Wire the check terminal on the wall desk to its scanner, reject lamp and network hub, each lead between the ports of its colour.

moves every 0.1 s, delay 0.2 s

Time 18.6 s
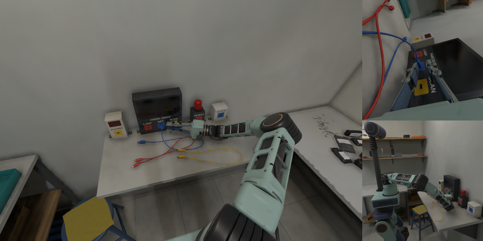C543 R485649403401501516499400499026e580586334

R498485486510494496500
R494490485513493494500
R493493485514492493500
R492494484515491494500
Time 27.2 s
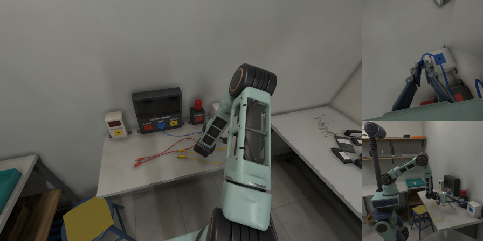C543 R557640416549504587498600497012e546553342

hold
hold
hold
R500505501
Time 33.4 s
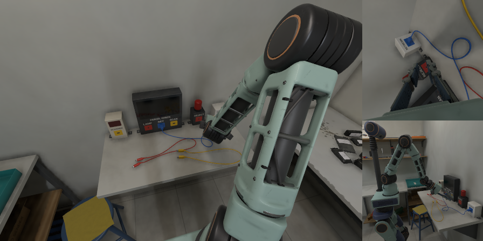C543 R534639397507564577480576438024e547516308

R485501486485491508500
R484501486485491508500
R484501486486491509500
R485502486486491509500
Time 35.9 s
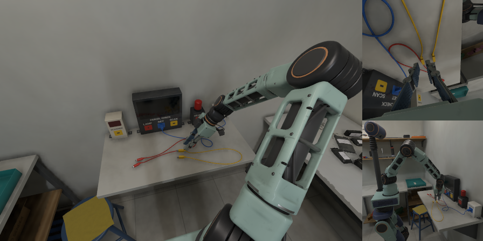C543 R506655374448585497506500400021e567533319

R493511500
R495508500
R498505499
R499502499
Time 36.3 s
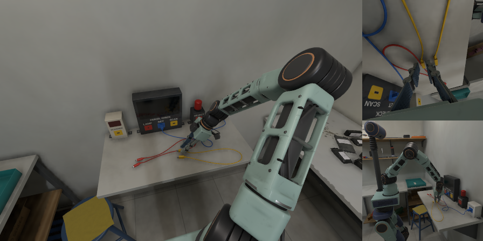C543 R503661374448586497506500400021e566536322

hold
hold
R500500500500499500479
hold
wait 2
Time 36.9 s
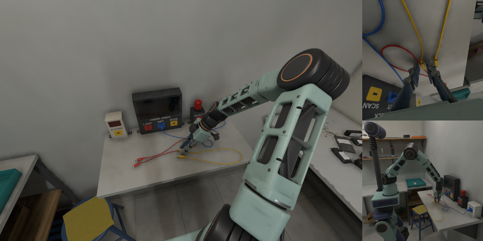C543 R502661374448586497506500400018e566537322

hold
hold
R500498500
R500494500
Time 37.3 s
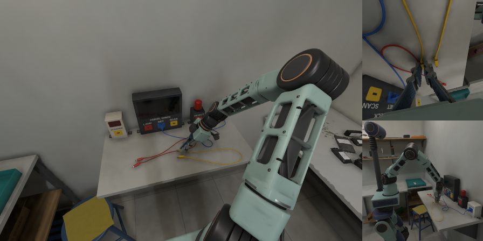C543 R502661374448586497506500400008e566537322

R500488501499501501500
R500482501498502501500
R501478503496503503500
R501477506493505505500
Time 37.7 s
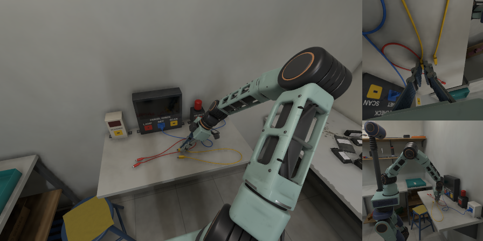C543 R502658374448585496505499400008e566534320

R502477509491507507500
R502477510489509509500
R502478510488510510500
R502478510487510509500
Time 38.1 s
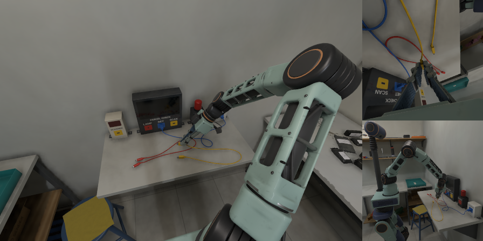C543 R503647377441580492497488401008e568534319

R502478511487510509500
R502479511487510509500
R503483511488510510500
R502487511488510510500
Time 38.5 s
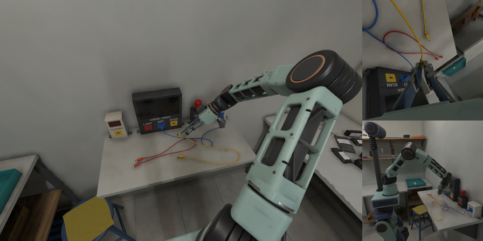C543 R504637381429569488485468406008e571538320

R502492510488510509500
R502497511488510509500
R502499511487510509500
R503500511487510509500
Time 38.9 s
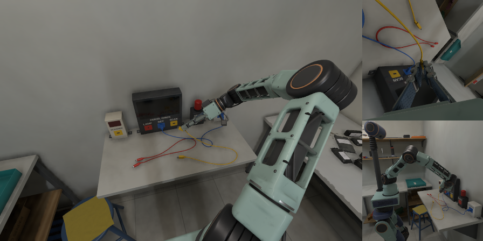C543 R505632386418556488477449417008e575545322

R502500511488510509500
R502500511488510509500
R503500511488510509500
R503499511488510509500
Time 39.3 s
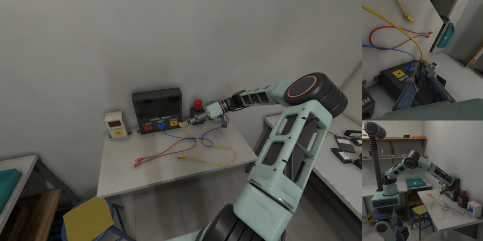C543 R506632391410542491474431433008e578554325

R503500511488511509500
R502502511488510509500
R502503511487510509500
R503506511487510509500
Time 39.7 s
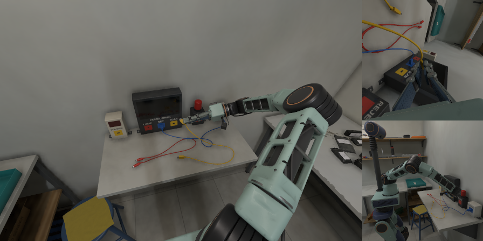C543 R507632396404528499476416451008e582561326

R503509511488511509500
R503510511488511509500
R503510511488510509500
R503510512488510509500
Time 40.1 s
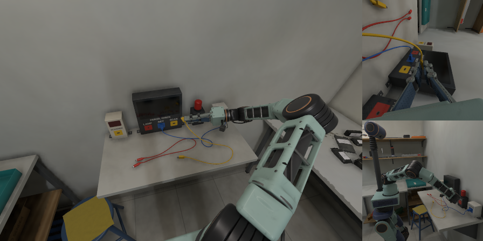C543 R508635401402515510482406472008e585569326

R503510511488510509500
R502509510489509508500
R502507508491507506500
R501505505494505504500
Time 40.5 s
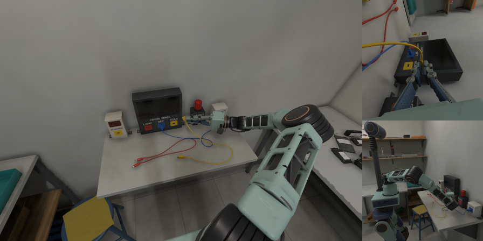C543 R510640405403505522493401492008e588577326

R501503503496503502500
hold
hold
hold
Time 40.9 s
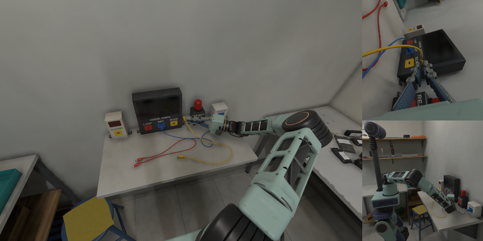C543 R510642408404502528498400501008e588579325

R496503499
R493507499
R488512498500501501500
R485515498
R483517498
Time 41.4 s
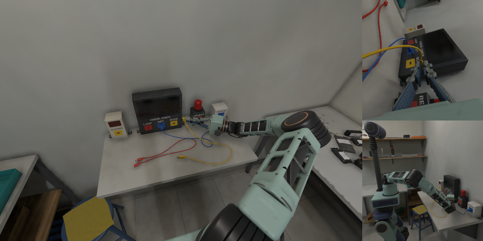C543 R508644407404502528498400500008e588581326

R483517498
R484517498
R485516498
R487513499
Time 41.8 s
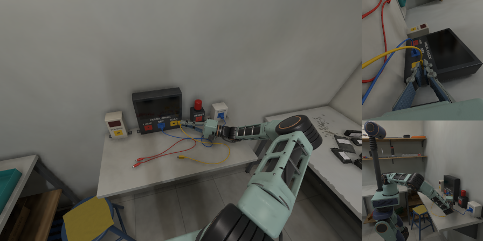C543 R501651406404501529499400500008e586587328

R491509501
R495505504500501500500
R498502505
R498501506
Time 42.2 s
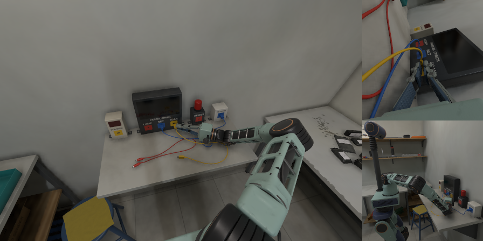C543 R496656407404502529498400501008e584590330

R498501506501500501500
R499501506
R499501505
hold
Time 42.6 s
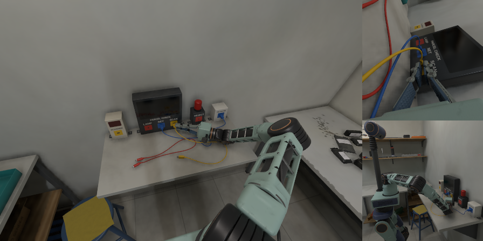C543 R495656409405502530498400500008e583590331

R499501504
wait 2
R498501507
R498501510501502502500
R497500511
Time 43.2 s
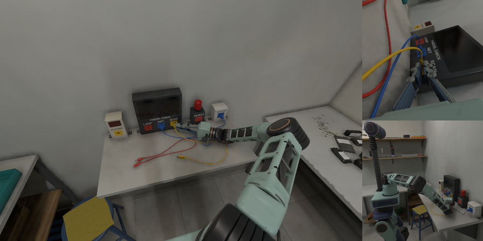C543 R495656410405502530498400500008e583591332

R498500511
R497500512
hold
hold
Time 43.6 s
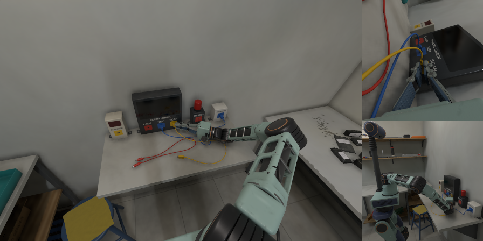C542 R495656411404502529498400500008e582591333

R499500505500501501500
R500500500500500501500
R500500499
R500500499
hold
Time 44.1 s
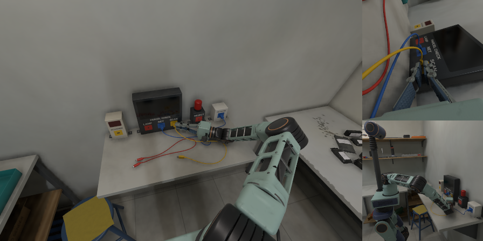C543 R495656410404502529498400501008e583590332

hold
R500500499501500502514
hold
hold
R500501500500500501500
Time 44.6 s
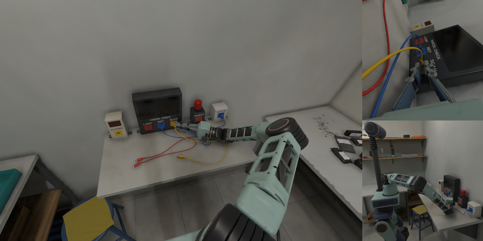C543 R495656410404502529498400500021e583591332

R502501499
R504501499
R509500498
R514500496
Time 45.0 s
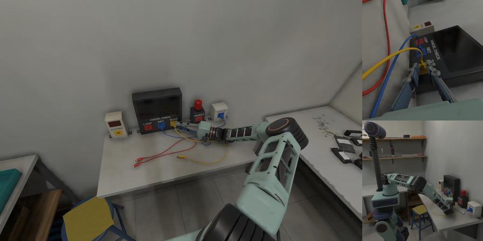C543 R496656409404502529498400500022e583591331

R517495494
R516487493
R514479492501499500500
R510474491502498499500
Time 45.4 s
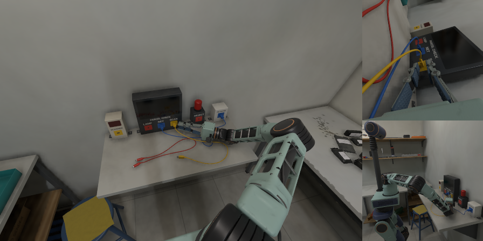C543 R502653407404501529499400500022e586588328

R507476490504496497500
R505482488507494494500
R503489488509492492500
R502493487511491491500
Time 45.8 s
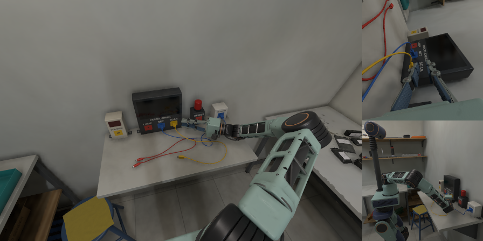C543 R506643402403505525494400494022e589577325

R500495487511490491500
R500495486511490490500
R501495486512490490500
R501496486511490490500
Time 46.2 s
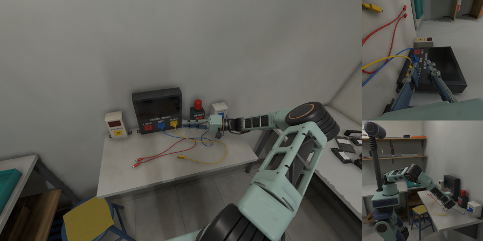C543 R506641396402516513481405475022e587569324

R501497487511490490500
R500498487511490490500
R500499487511490490500
R501499487512490490500
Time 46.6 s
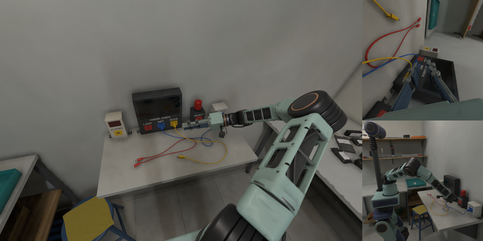C543 R507639390404529502473414456022e584560324

R502500486512491490500
R502500486511491490500
R501500487511490490500
R501501487511490489500
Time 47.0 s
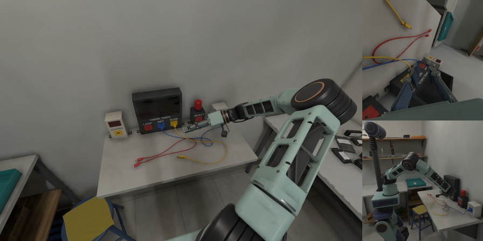C543 R507639384410544496468429438022e581551321

R501501486511490489500
R501500486512490490500
R501501487512490490500
R502502487511490490500
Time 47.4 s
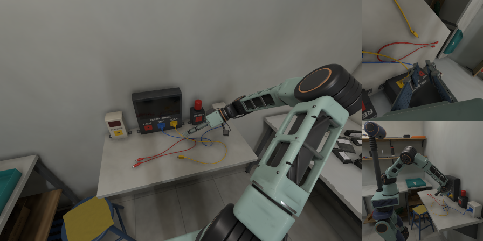C543 R508639378420559492469446422022e576541318

R501504487511490490500
R501508487511491489500
R502510487511491489500
R502510487511490490500
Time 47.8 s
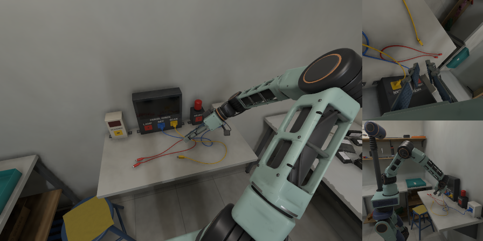C543 R508641373431572493474466410022e572532314

R502511487511490490500
R502512487511491490500
R501511488511491490500
R501509489510491491500
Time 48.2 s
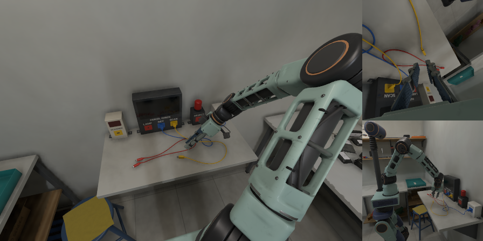C543 R509646367444583497484485402022e567526310

R501507491508493493500
R501506494505496495500
R501503496503498497500
hold
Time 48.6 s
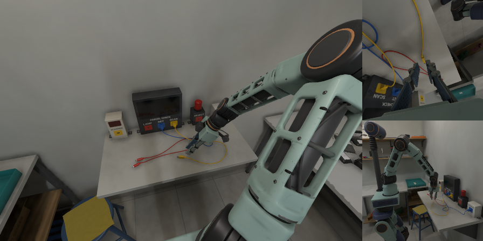C543 R509650363453588502493499400022e563522307

hold
hold
R496505501
R493510501
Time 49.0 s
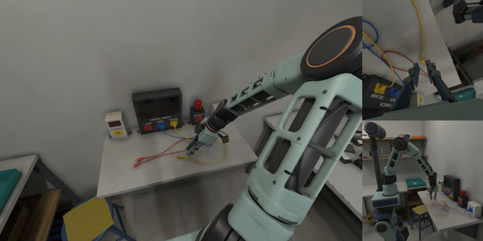C543 R509650363454589503494500400022e563521307

R490515501
R488518501500499500500
R489517501
R492514501
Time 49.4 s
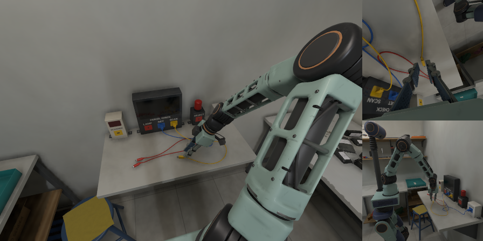C543 R505656363454589502494500400022e563525312

R494510500
R496507500
R498504500
hold
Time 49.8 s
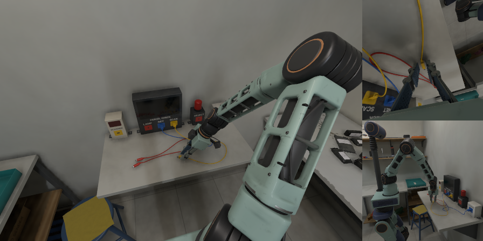C543 R502661363454589502495500400022e562528316

hold
R500500500500500500478
hold
hold
hold
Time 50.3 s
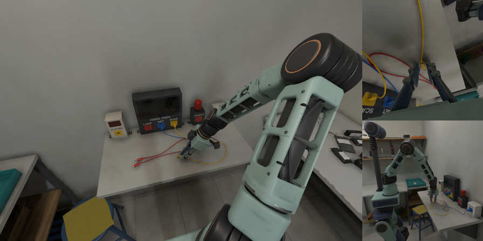C543 R502661363454589502495500400016e562529317

hold
hold
R500499500
R500496500
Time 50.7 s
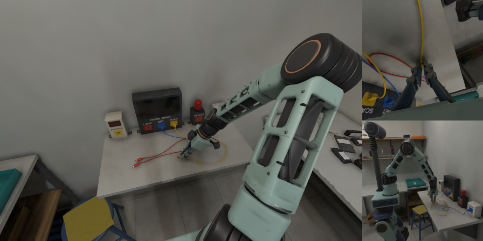C543 R502661363454589502495500400008e562529317

R500492500
R499486500499501500500
R496481501497502502500
R491478503495504504500
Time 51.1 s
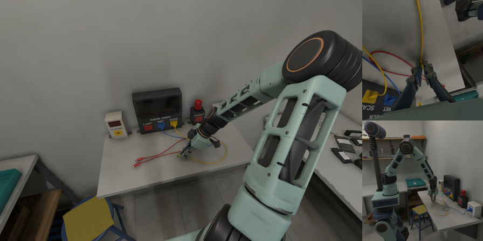C543 R502658363454589502494499400008e561526314

R486476505492506506500
R481476507490507508500
R478477507489508510500
R478477508488509511500
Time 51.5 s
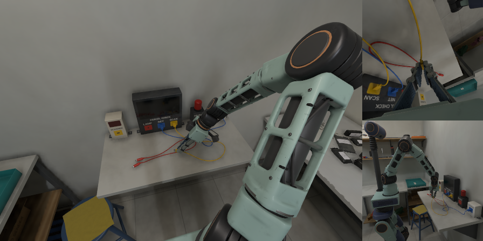C543 R496647366447585497486488402008e560524313

R478477508488509510500
R477478508488509510500
R477479507489510510500
R479484507489510511500
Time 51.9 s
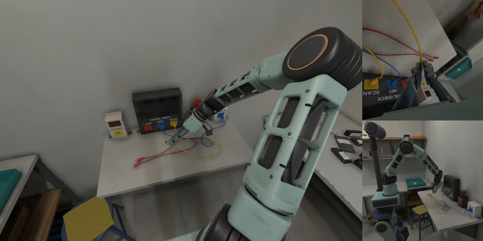C543 R486637369434575490476467408008e561527316

R479489507488510511500
R478494506488509510500
R478498505488509510500
R478500504489510510500e506518513
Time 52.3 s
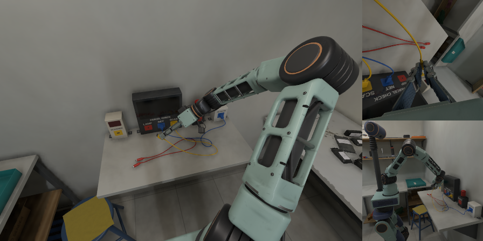C543 R477632372422562489470448420008e563532320

R479500504489510510500
R479500504488510510500
R479500505488509510500
R479499505488509510500
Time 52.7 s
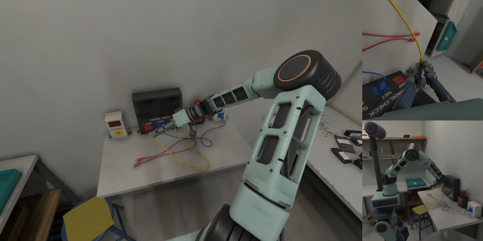C543 R467632374412547491469430436008e566541325

R478499505488510510500
R478501506489510510500
R479503507489510510500
R479505509488510510500
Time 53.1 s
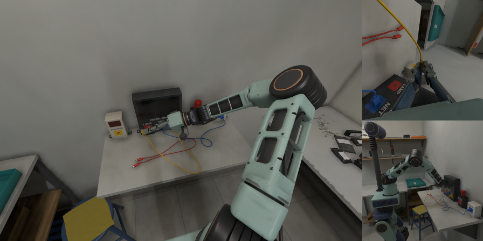C543 R458632376405532496473416454008e570551330

R479507510488509509500
R477509512489509510500
R476510513489510510500
R477510513489510510500
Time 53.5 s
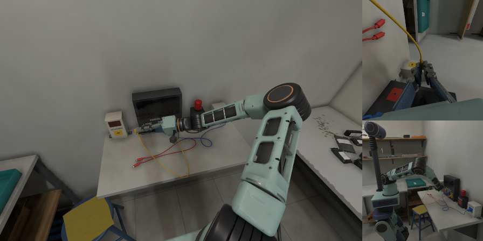C543 R448635381402518505481405473008e572567336

R478509513488509509500
R480509512489509508500
R482509511490508508500
R487506507493506506500
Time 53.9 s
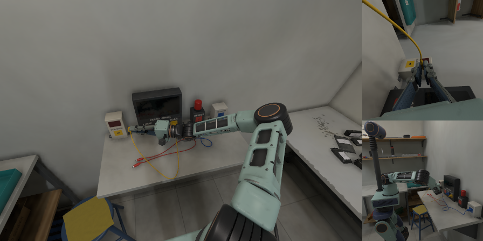C543 R438639386402506517493401493008e572586339

R492504505496504503500
R496501502
hold
R500500500
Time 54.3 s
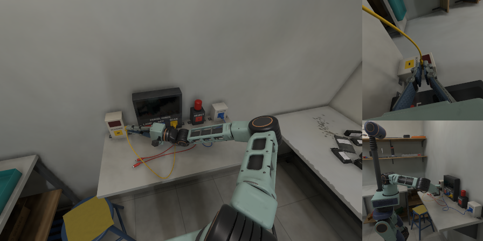C543 R434641389403502523498400500008e571596340

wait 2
R497503500500500501500
R493507499
R488512498
R485516498500501500500
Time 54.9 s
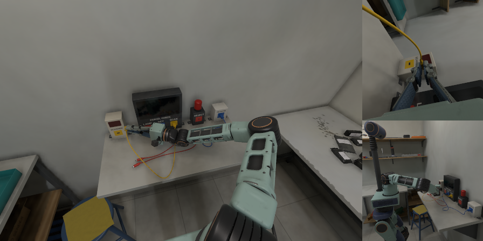C543 R433642389403501523499400500008e570598340

R484518499
R483517498
R483517498
R484517498
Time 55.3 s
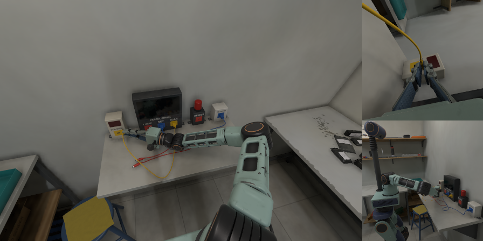C543 R426649388403500523500400500008e565607342

R488513500500501500500
R491508502
R495504505
R498501505
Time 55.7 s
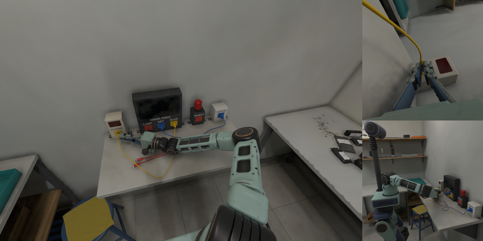C543 R420656387403500524500400500008e560613342

R499500506500501500500
R499500506
R499500505
R499500505
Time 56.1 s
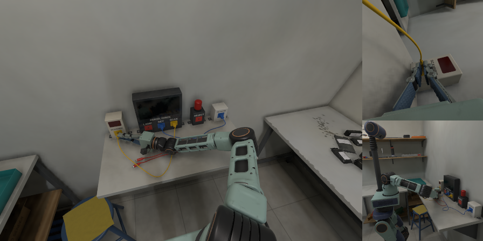C543 R419656390403500524500400500008e558613343

R499500505
hold
hold
R498500507500502500500
